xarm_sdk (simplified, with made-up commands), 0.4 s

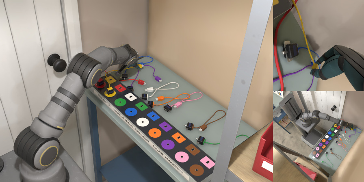R 648 272 897, 53 -11 -84, 30 95 7, 3, tips 12 28 105, 13 51 106, 5 37 55. Base. Camera -155 -722 1838, 48 59 -65, 78 -62 1
arm.set_servo_cartesian([647.6, 272.5, 897.0, 175.1, 32.5, 159.5])
arm.set_gripper_position(36)
arm.move_thumb(12.0, 28.0, 104.7)
arm.move_index(13.2, 51.4, 105.8)
arm.move_middle(5.4, 36.7, 55.2)
base.move(0.0, 0.0, 0.0)

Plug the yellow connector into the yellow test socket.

arm.set_servo_cartesian([646.5, 272.3, 957.9, 168.4, 19.0, 148.0])
arm.set_gripper_position(0)
arm.move_thumb(13.1, 37.1, 101.9)
arm.move_index(14.4, 43.2, 103.3)
arm.move_middle(5.3, 36.6, 55.0)
base.move(0.0, 0.1, 0.0)
